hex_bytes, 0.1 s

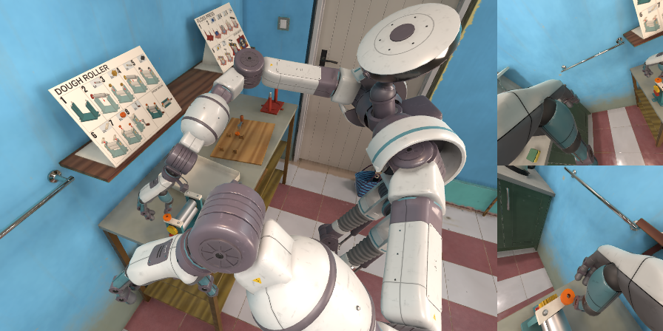R -327 809 641, 0 100 0, -98 0 -22, 33, tips 18 33 153, 34 86 155, 9 86 155. L -137 501 223, 0 100 0, 100 0 -1, 119, tips 21 14 152, 30 -130 154, 6 -130 154. Base. Camera 1796, 0 67 75, 100 0 0

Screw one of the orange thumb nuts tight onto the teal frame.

7FF7F57FF800800800B128107F3806800800800800800800800800800800800800000800800800800800800800800800800800800
